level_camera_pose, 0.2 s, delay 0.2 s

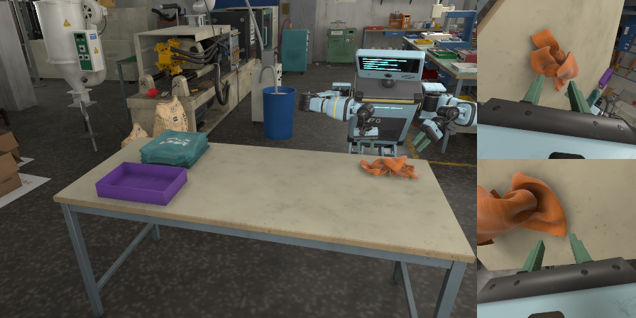R 619 715 1563, 11 99 -3, -96 11 26, 48. L 836 662 1494, -67 70 -23, -66 -71 -23, 46. Base. Camera 788, -1 43 90, 100 3 0
R655679641511599497404511526048 L709665623433570477434429477046 B500500500

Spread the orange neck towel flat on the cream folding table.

L709666623430568478436426478046
